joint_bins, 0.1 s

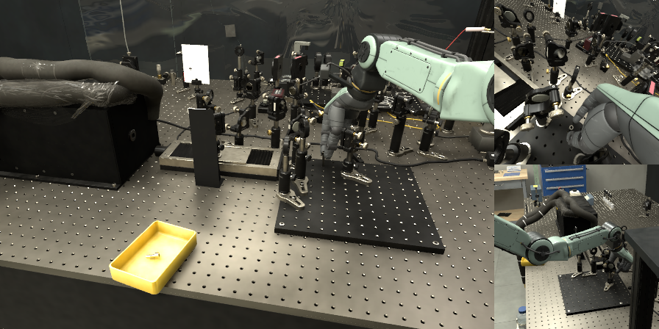R joints -23 43 49 5 -68 16, 727 329 54, -28 16 -95, 95 19 -25, 9, tips 19 36 148, 21 77 150, 8 53 90, -13 49 80. Torso joints 781. Camera -72 367 438, 86 17 -48, 20 -98 0

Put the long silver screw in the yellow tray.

128 128 127 128 128 128 22 128 128 128 128 128 128 128 128 128 128 128 128 128
